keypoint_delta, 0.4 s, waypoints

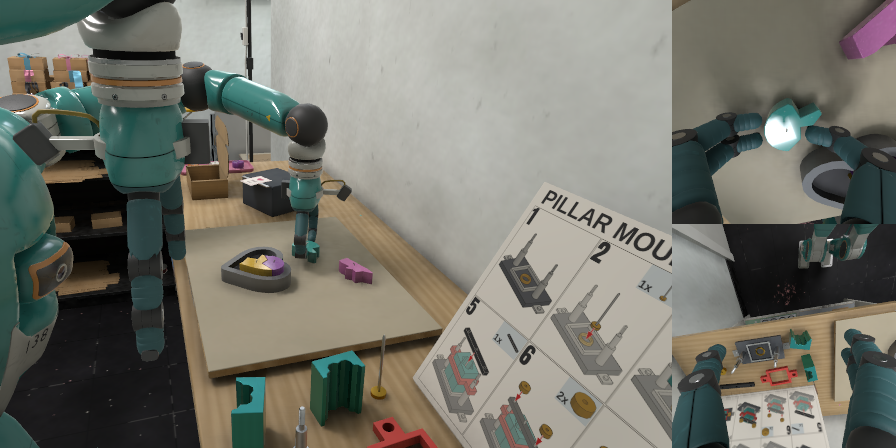R -135 207 359, 0 100 0, -24 0 97, 126, tips 0 -75 146, 12 74 147, -12 74 147. L -41 406 852, 0 100 1, -6 1 -100, 42, tips 0 30 130, 12 -29 131, -12 -29 131. Base. Camera 437, 2 38 92, 100 -5 0

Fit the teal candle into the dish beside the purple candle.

L502500500497500512495501488t500493500i500505500m500505500 B500500500
